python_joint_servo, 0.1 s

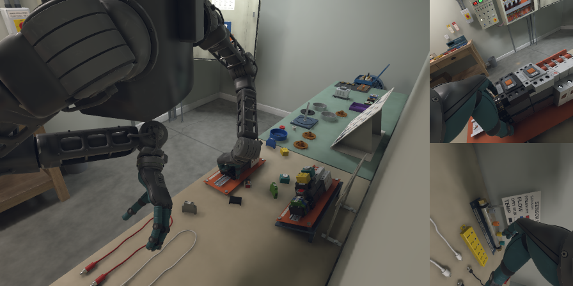R joints -60 12 -50 132 -85 -105 52, 35 -193 213, -34 -61 -72, 89 -45 -4, 96, tips 15 -12 123, 21 106 124, 4 106 125, -13 107 122. L joints 33 52 -99 109 53 -89 -131, 159 304 33, 8 16 -98, 90 -44 1, 45, tips 15 -8 125, 13 -93 123, 6 -44 64, -10 -42 57. Torso joints 598. Base. Camera 284 -536 687, -19 84 -51, 97 24 2
right.servo_j([-1.040, 0.218, -0.879, 2.304, -1.489, -1.834, 0.910])
right.gripper.move(0.096)
right.move_thumb(0.015, -0.012, 0.123)
right.move_index(0.021, 0.106, 0.124)
right.move_middle(0.004, 0.106, 0.125)
right.move_ring(-0.013, 0.107, 0.122)
left.servo_j([0.572, 0.915, -1.724, 1.901, 0.933, -1.555, -2.288])
left.gripper.move(0.045)
left.move_thumb(0.015, -0.008, 0.125)
left.move_index(0.013, -0.093, 0.123)
left.move_middle(0.006, -0.044, 0.064)
left.move_ring(-0.010, -0.042, 0.057)
torso.move(0.598)
base.move(0.000, 0.000, 0.000)

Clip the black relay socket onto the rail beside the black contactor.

right.servo_j([-1.043, 0.220, -0.881, 2.307, -1.491, -1.836, 0.911])
left.servo_j([0.556, 0.896, -1.731, 1.855, 0.927, -1.531, -2.300])
left.gripper.move(0.031)
left.move_thumb(0.019, -0.060, 0.110)
left.move_index(0.021, -0.034, 0.108)
left.move_middle(0.006, -0.045, 0.063)
left.move_ring(-0.010, -0.043, 0.056)
